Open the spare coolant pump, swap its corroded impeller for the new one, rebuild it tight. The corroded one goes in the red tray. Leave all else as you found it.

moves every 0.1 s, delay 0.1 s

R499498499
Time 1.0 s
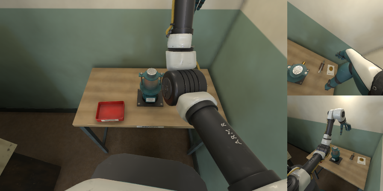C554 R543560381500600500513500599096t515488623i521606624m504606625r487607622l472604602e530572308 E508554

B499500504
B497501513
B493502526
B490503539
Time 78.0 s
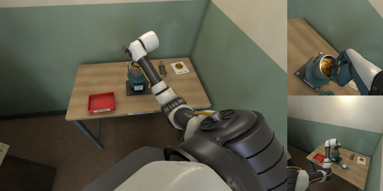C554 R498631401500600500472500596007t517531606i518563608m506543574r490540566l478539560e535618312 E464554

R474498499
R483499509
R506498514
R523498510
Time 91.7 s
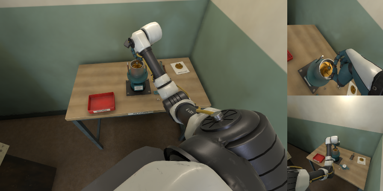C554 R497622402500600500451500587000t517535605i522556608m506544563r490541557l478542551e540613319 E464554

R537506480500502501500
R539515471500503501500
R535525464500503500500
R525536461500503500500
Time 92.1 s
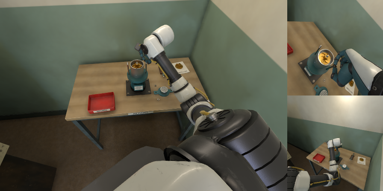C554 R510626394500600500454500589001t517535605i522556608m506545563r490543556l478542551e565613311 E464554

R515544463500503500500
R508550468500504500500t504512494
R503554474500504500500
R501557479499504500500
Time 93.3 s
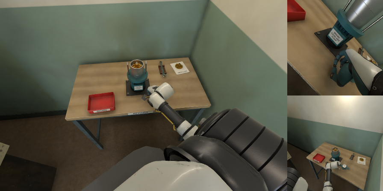C554 R517683374500600500463500593001t519535606i522556608m506545563r490543556l478542551e562629281 E464554

hold
hold
hold
hold
hold
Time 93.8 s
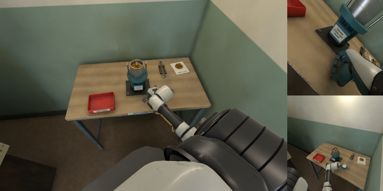C554 R517686375500600500463500593001t519535606i522556608m506545563r490543556l478542551e561629281 E464554

hold
R500499500
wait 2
R499499500
hold
Rt502510495i499489494
Rt501503498i500496498
Rt500499500i501501500
Rt499497500i502503499
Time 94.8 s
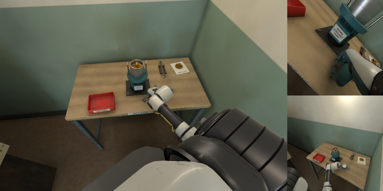C554 R517686375500600500463500593002t520534606i521557608m506545563r490543556l478542551e561629281 E464554

R499498499t499494500i501504499
Rt498492500i499509499m500499505r500498504l500499504
R499497499t499495501i498507501m500498507r500499504l500499503
R499489499t499499501i497504501m500498507r500498507l501498505
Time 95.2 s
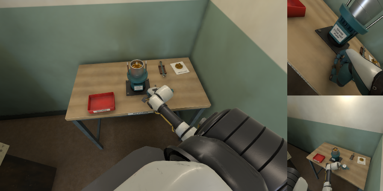C554 R517686375500600500463500593012t518527606i521564607m506544565r490542558l478541553e561629281 E464554

R500478500500499500500m500500506l500500503
R500463501500498500500i498500500m500500505r500500503l500500503
R500452501500497500500r500500502l500500503
R499442503500495500500r500500502l501500502
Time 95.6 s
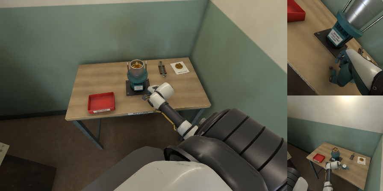C554 R517676375500600500462500592013t518527607i518566608m506543573r490541563l478540557e567627283 E464554

R499439505500494500500
R498438510499492500500r500500502l501500501
R498439513499492500500
R496439518500491499500l500499501
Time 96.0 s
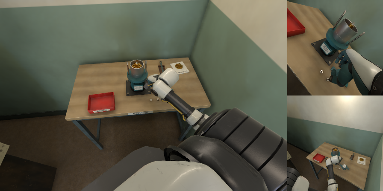C554 R516653378499600500454500589013t518527607i518566608m506543574r490541566l479540559e577617295 E464554

R495442522500491500500
R490445528500491500500
R486449533500491500500
R476456536500491500500
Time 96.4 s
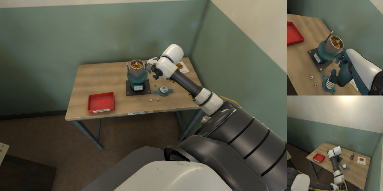C554 R514632387500600500444500583013t518527607i518566608m506543574r490541566l478539560e574608310 E464554

R467466535500492500500
R458477529500494500500
R457486522500495500500
R466496512
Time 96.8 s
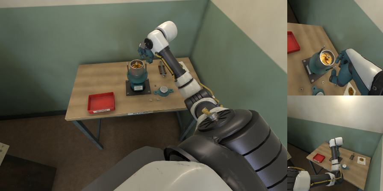C554 R501620399500600499436500577013t518527607i518566608m506543574r490541566l478539560e547610321 E464554

R478501505501498500500
R490502500
hold
hold
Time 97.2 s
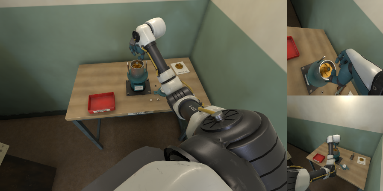C554 R494620402500600500434500575013t518527607i518566608m506543574r490541566l478539560e540610321 E464554

hold
hold
hold
R500498498
